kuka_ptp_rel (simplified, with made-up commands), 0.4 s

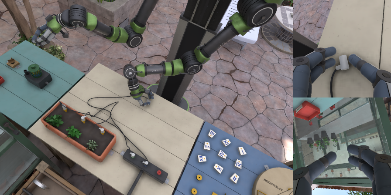R joints 30 17 113 146 74 107, 611 -578 342, 83 -33 -45, 43 89 15, 20, tips 0 -19 145, 12 18 146, -12 18 146. L joints -51 22 64 -38 -101 -143, 388 -30 32, -37 60 -70, 92 17 -34, 22, tips 0 20 145, 12 -19 147, -12 -19 147. Torso joints 687. Base. Camera 1002 154 1006, -53 -18 -83, -51 85 14

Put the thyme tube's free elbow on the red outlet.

R: PTP_REL {A1 0.00, A2 0.03, A3 -0.06, A4 0.00, A5 -0.01, A6 0.01}
L: PTP_REL {A1 -0.01, A2 0.44, A3 -2.46, A4 0.22, A5 1.58, A6 1.26}
